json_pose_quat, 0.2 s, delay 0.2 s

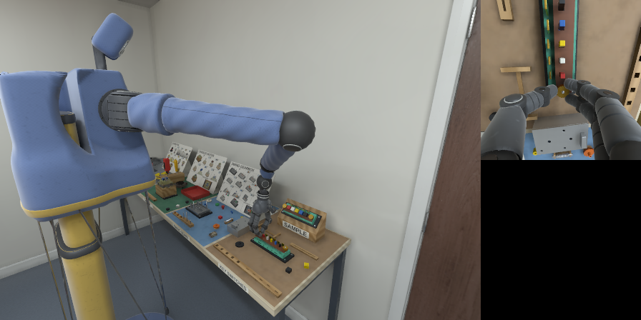R 577 -398 59, -9 1 -100, -99 8 9, 12, tips 0 -17 176, 15 15 178, -15 19 178. Base. Camera -179 -1102 720, 64 72 -26, 75 -67 -1
{"arm": {"position": [0.577, -0.398, 0.059], "rotation": [0.030, 0.676, -0.736, -0.032], "gripper": 0.012, "thumb": [0.000, -0.017, 0.176], "index": [0.015, 0.015, 0.178], "middle": [-0.015, 0.019, 0.178]}, "base": [0.000, 0.000, 0.000]}

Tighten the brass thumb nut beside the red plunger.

{"arm": {"position": [0.576, -0.398, 0.060], "rotation": [0.026, 0.556, -0.830, -0.037], "gripper": 0.000, "thumb": [0.000, 0.004, 0.166], "index": [0.015, 0.001, 0.172], "middle": [-0.015, 0.000, 0.171]}}
